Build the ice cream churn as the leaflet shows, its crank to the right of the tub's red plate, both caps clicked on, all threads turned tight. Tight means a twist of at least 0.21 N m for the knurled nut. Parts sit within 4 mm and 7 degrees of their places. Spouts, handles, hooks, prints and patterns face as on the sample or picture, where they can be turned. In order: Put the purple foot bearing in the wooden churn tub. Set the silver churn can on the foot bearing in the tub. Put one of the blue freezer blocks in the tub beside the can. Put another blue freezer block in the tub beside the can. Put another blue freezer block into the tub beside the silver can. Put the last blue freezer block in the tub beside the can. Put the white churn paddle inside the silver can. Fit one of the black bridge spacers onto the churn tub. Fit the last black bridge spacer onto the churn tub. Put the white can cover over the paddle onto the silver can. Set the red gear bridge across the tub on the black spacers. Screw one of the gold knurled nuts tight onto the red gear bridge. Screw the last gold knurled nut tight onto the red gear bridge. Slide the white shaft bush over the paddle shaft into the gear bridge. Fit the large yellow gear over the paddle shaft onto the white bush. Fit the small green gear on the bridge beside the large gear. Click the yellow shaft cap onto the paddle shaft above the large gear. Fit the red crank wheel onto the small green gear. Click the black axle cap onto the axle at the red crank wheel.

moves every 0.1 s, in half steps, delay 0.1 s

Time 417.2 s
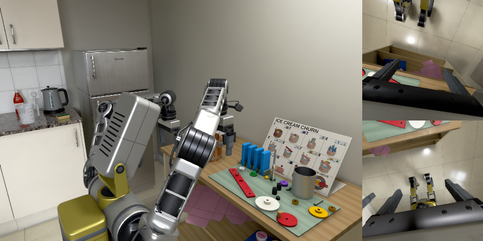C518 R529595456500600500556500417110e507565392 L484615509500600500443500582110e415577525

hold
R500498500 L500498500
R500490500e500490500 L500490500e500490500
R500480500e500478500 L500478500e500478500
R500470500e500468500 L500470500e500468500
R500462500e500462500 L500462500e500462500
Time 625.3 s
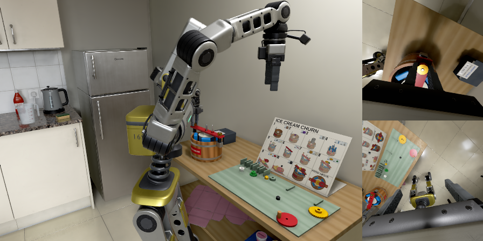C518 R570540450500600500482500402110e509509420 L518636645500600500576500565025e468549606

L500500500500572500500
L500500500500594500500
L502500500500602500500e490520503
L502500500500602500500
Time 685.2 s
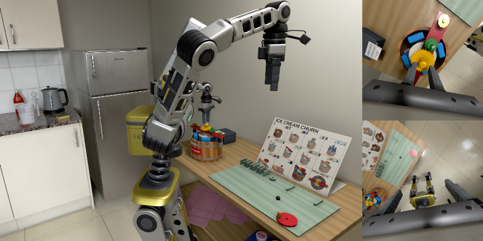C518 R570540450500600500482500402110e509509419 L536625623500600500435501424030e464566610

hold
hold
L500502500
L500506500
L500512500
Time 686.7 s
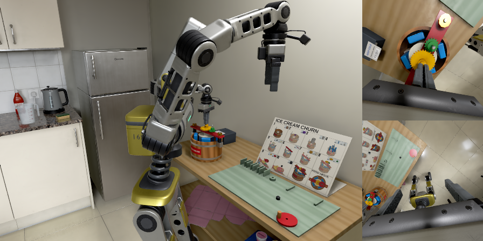C518 R570540450500600501482501402110e509509419 L536627623501600501435501424003e465566610

L500490502
L500478498
L503464488e500500500
L510460475
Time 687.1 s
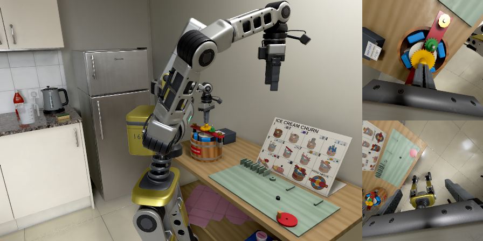C518 R570540451500600500482500402110e509509420 L536624623500600500435500424003e465565610

L520472456
L528488436500502500500
L533506421
L538520411e542508522
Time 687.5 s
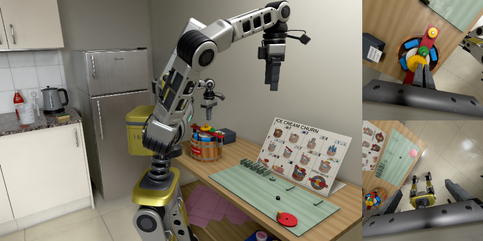C518 R570540450500600500482500402110e509509420 L540618613500600500435500424003e467565611

L538528409
L538528409498502500500
L538530409
L539530407
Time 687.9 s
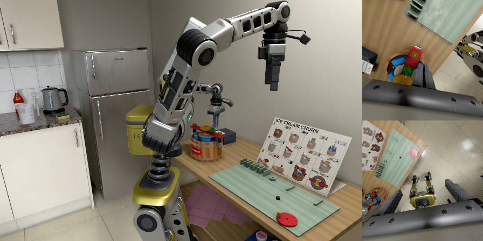C518 R570540450500600500482500402110e509508419 L548623593500600500434500425003e479566616

L539528407
L538528409500502500540
L538530409500502500540
L538530409500500500540
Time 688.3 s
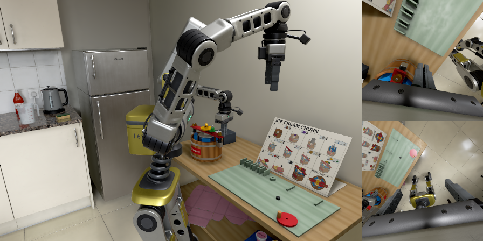C518 R570540450500600500482500402110e509508419 L556630573500600500433500425014e502570619

L538528409500500500540
L538528409498502498540
L538528409
L537530407
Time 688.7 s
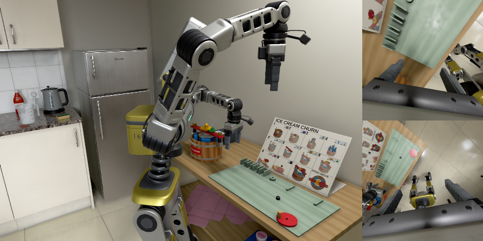C518 R570540450500600500482500402110e509508419 L565636552500600500433500426094e528579614

L539530407e596534436
L538528409500502500500
L538528409
L536530409
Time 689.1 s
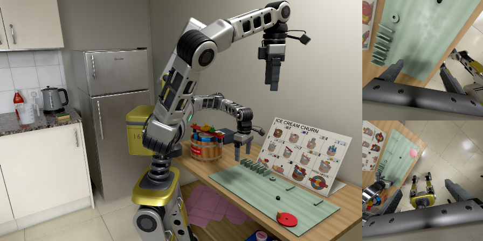C518 R570540450500600500482500402110e509509419 L573643532500600500432500426094e549588600

L538530409
L538528409498502500500
L538528409
L538528409500502498500
